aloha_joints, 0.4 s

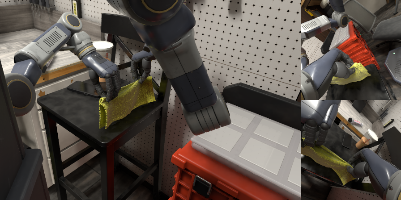R joints 69 35 -64 94 58 -80 -42, 473 -264 866, 0 0 -100, 71 71 0, 3, tips 17 43 122, 21 63 127, 4 60 126, -12 53 122, -27 55 109. L joints -55 38 37 70 26 -108 -92, 354 -144 867, -9 -14 -99, 56 81 -17, 4, tips 16 -39 124, 21 -57 126, 4 -57 126, -13 -51 122, -27 -52 109. Torso joints 599. Camera -291 -172 1249, 84 -15 -52, -13 -99 7
[-0.953, 0.670, 0.637, 1.220, 0.451, -1.891, -1.606, 0.04, 0.016, -0.039, 0.124, 0.021, -0.057, 0.126, 0.004, -0.057, 0.126, -0.013, -0.051, 0.122, -0.027, -0.052, 0.109, 1.212, 0.605, -1.122, 1.638, 1.006, -1.396, -0.740, 0.03, 0.017, 0.043, 0.122, 0.021, 0.063, 0.127, 0.004, 0.060, 0.126, -0.012, 0.053, 0.122, -0.027, 0.055, 0.109, 0.599]

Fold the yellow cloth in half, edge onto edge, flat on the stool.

[-0.914, 0.667, 0.643, 1.180, 0.461, -1.888, -1.649, 0.00, 0.015, -0.042, 0.123, 0.021, -0.054, 0.124, 0.004, -0.055, 0.125, -0.013, -0.051, 0.122, -0.027, -0.052, 0.109, 1.148, 0.626, -1.129, 1.597, 0.973, -1.376, -0.702, 0.00, 0.016, 0.054, 0.118, 0.020, 0.049, 0.122, 0.004, 0.053, 0.123, -0.012, 0.053, 0.122, -0.027, 0.055, 0.109, 0.599]
